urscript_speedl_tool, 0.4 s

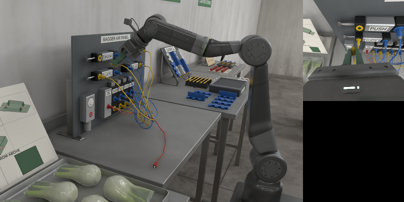R -131 207 1198, -68 71 20, 29 0 96, 12. Base. Camera 538, 2 29 96, 100 -6 0

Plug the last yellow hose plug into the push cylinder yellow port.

speedl(in_tool([0.084, 0.040, 0.044, -0.23, -0.01, 0.23]), a=5)
rq_move(255)
set_base([0.000, 0.000, 0.000])
